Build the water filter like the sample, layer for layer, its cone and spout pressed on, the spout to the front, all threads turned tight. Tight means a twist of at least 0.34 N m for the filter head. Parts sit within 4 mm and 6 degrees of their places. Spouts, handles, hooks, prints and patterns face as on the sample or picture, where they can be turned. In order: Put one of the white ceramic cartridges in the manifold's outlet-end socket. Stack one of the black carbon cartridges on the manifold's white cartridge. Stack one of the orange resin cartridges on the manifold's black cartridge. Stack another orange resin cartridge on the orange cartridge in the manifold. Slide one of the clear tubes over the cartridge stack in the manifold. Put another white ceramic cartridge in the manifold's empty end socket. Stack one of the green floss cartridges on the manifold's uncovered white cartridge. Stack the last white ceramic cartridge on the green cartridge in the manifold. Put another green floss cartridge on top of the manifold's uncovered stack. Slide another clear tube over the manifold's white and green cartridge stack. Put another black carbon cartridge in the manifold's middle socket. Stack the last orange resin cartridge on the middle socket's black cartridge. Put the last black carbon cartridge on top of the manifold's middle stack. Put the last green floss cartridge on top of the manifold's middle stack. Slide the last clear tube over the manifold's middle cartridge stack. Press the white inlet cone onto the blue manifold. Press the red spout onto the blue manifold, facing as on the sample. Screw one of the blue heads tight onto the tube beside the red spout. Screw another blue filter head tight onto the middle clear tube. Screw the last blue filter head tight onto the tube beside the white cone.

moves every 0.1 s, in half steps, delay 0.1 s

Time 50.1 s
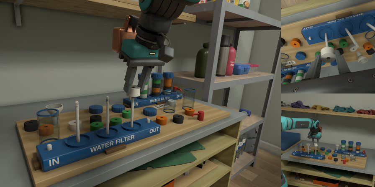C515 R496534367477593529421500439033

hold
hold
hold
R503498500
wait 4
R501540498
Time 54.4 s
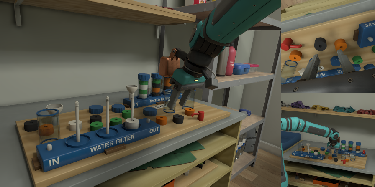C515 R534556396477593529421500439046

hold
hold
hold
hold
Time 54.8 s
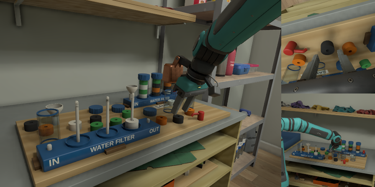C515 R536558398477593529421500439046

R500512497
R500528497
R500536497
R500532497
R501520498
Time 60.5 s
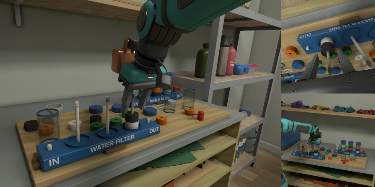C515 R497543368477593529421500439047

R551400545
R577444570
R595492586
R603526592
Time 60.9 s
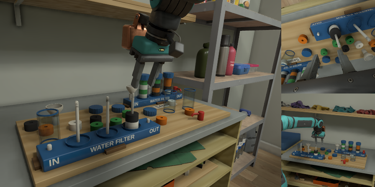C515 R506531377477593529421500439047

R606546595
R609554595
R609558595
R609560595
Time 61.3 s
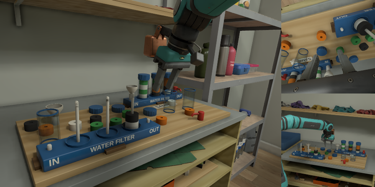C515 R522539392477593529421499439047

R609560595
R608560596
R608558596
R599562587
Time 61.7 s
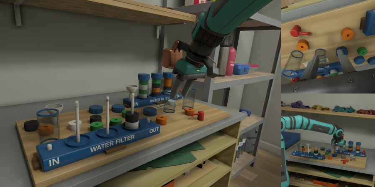C515 R537547405477593529421500439047

R586566575
R564556555
R537536531
R516516512
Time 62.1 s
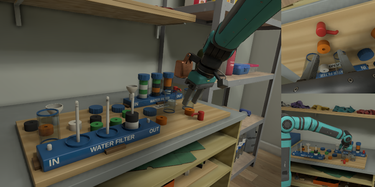C515 R550558417477593529421499439047

hold
hold
hold
hold
R500512497
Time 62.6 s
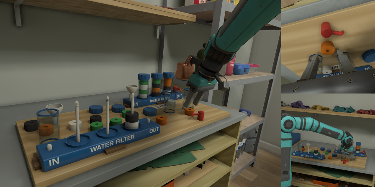C515 R551558418477593529421500439047

R501526496
R501534496
R500530497
R500518497
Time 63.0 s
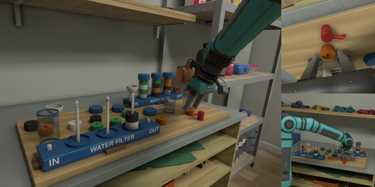C515 R551563418477593529421500439047

hold
R500502497
hold
hold
hold
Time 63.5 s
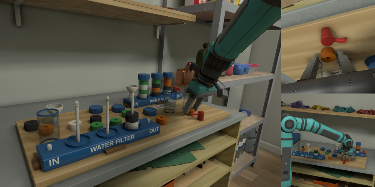C515 R551564418477593529421500439047

R500496497500500500483
hold
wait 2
R500494497
R492476491502500501493
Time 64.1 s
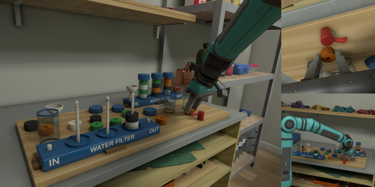C515 R551564418477593529421500439035

R479454478502500501504
R454436455
R430428433
R414430418
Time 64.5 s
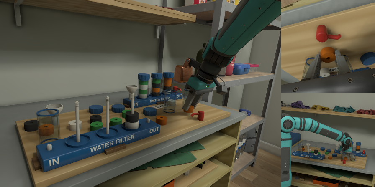C515 R547558414477593530421500439035

R406430410
R402432407
R402432407
R402432407
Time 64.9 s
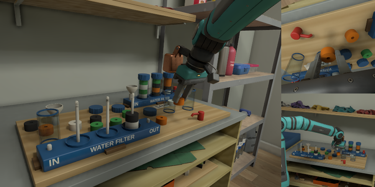C515 R534549402478593530421501439035

R402432407
R402432407
R402432407
R401436406
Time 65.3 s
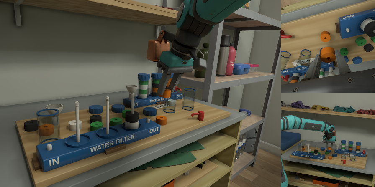C515 R519539388478593530421501439035

R402442407
R406462412
R419480422
R443494446
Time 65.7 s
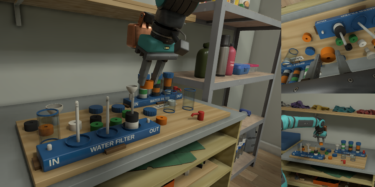C515 R502529373478593530421501439035

R469500468
hold
hold
hold
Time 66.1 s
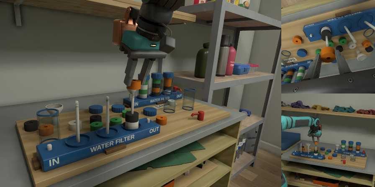C515 R496529367477593530421500439035

hold
R500506500
R500516500
R500522500
R501528498
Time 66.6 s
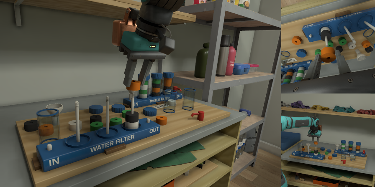C515 R496531367477593530421500439035

R501540498
R501556498
R501566498
R501570498
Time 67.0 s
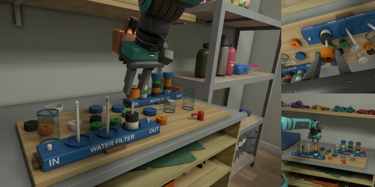C515 R496538367477593530421500439035

R501556498
R501540498
R501520498
hold
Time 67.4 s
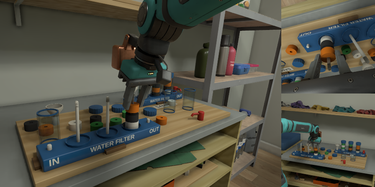C515 R496547367477593530421500439035

hold
hold
R501498498500500500512
hold
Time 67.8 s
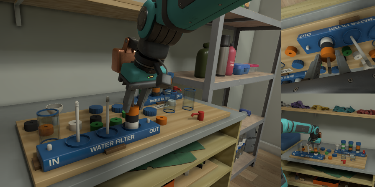C515 R496547367477593530421500439035

hold
hold
R501494498
R503472500
R506444502
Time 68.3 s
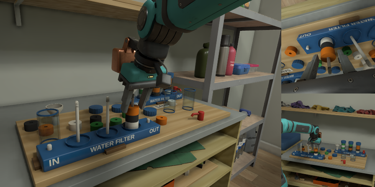C515 R496547367477593530421500439047

R515410514
R529398528
R549428551
R567480570
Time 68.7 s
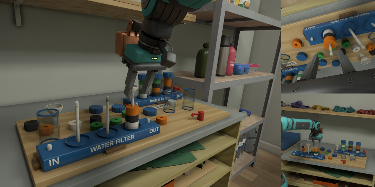C515 R500533371477593530421500439047

R577538577
R578574578
R576596574
R573602569
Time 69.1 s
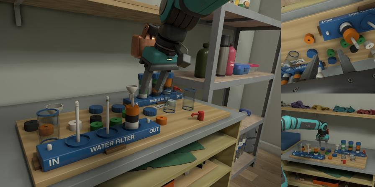C515 R511541383477593529421499439047

R562602561
R550592546
R531566529
R517536513
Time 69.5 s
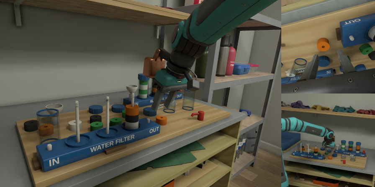C515 R520556392477593529421499439047

hold
hold
hold
hold
R498512499
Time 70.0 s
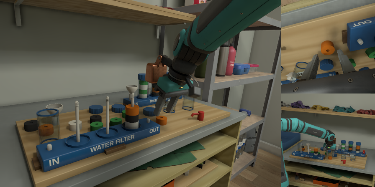C515 R521558393477593530421500439047

R498528499
R498536499
R500532497
R500520497
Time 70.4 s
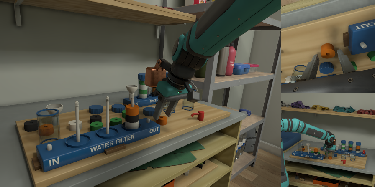C515 R520562393477593530421500439047

hold
R501502498
hold
R501498498
hold
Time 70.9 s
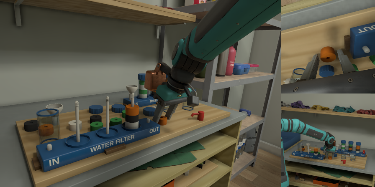C515 R520564393477593530421500439047

R500498497500500500483
hold
hold
hold
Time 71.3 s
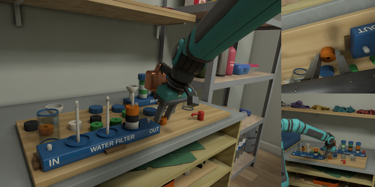C515 R520564393477593529421500439035

R500492497
R495470494500500500493
R487442485500500500504
R468412466
R452392448
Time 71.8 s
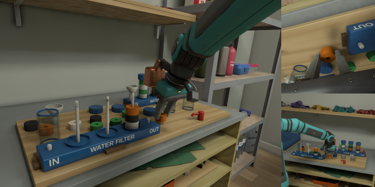C515 R519558391477593529421500439035

R439382435
R432378428
R429380425
R429386422
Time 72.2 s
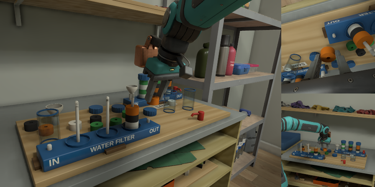C515 R509540381478593530421500439035

R427416421
R429450422
R447480444
R470494467
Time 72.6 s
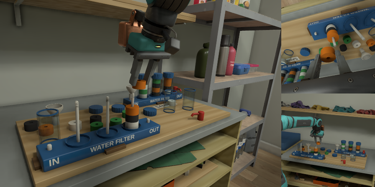C515 R498529369478593530421500439035

hold
hold
hold
hold
R501506498
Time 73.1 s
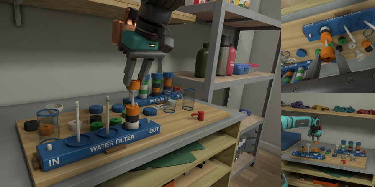C515 R496529368477593529421500439035

R501516498
R501522498
R501528498
R501544498
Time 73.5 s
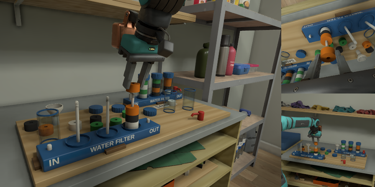C515 R496532368477593529421500439035

R501560498
R501556498
R502542497
hold
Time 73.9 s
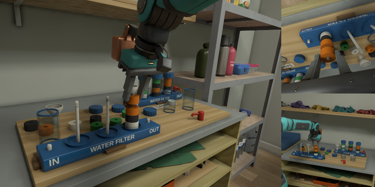C515 R496540368477593529421500439035

R501508498
R501502498
hold
hold
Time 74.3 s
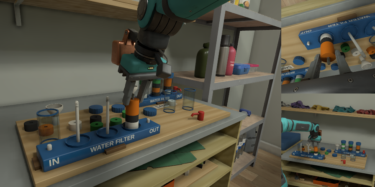C515 R496542368477593529421500439035

R501498498500500500523
hold
hold
hold
R503494500
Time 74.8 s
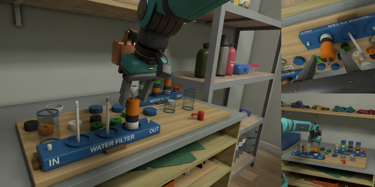C515 R496542368477593529421500439058

R503472502
R510446510
R530428533
R553430559
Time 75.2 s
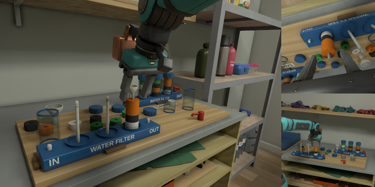C515 R497536369477593529421500439058

R575454586
R589480601
R596500607
R598512612
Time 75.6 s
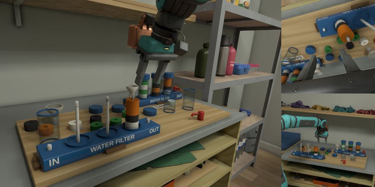C515 R508531381477593529421499439058

R600516613
R600518613
R600518613
R600520613
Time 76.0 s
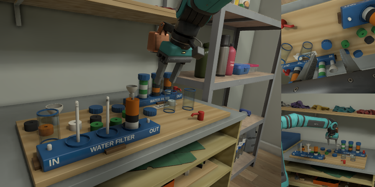C515 R525534401477593529421499439058

R600520613
R600520613
R599518610
R596520608
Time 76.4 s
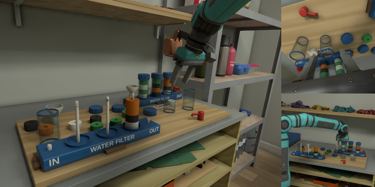C515 R540537419477593529421499439058

R588524599
R576526584
R550520556
R526512528
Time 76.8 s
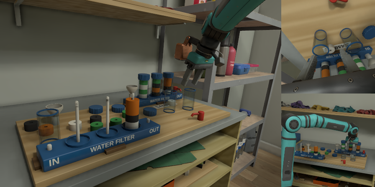C515 R553542434477593529421499439058

hold
hold
R501498498
hold
R500500497
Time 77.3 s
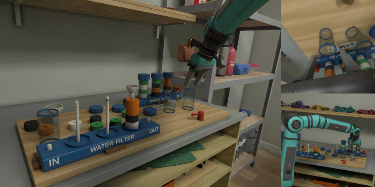C515 R554542435477593529421500439058

R500516497
R500534497
R500544497
R500540497
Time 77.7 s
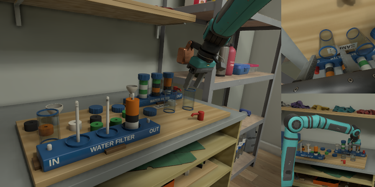C515 R554546435477593529421500439058

R500526497
hold
hold
hold
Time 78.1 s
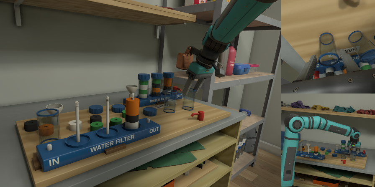C515 R554550435477593529421500439058

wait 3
R498496496
hold
hold
R500496497500500500485
hold
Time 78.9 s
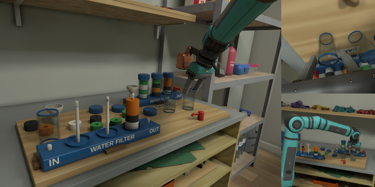C515 R554550435477593529421500439050

hold
hold
R498484496
R496460492500500500496
R486428482
